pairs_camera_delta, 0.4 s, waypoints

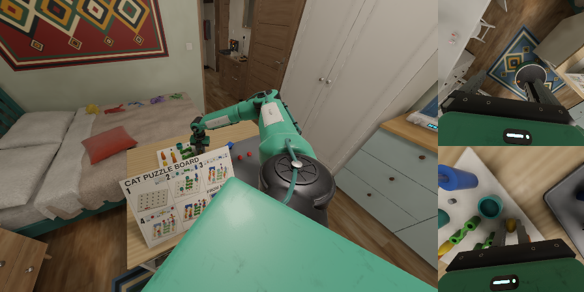R -113 39 924, -2 73 68, 100 7 -5, 23. L -644 312 25, 0 73 68, 57 -56 60, 110. Base. Head -55 43. Camera 693, 0 -73 -68

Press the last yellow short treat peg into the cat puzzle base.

R: position x=+0 y=-2 z=-2 rotation rx=-0.1 ry=+0.4 rz=+0.3 grip=+12 | L: position x=+0 y=+1 z=+0 rotation rx=+0.1 ry=+0.0 rz=+0.0 | base forward=+0 left=+0 turn_left=+0.0
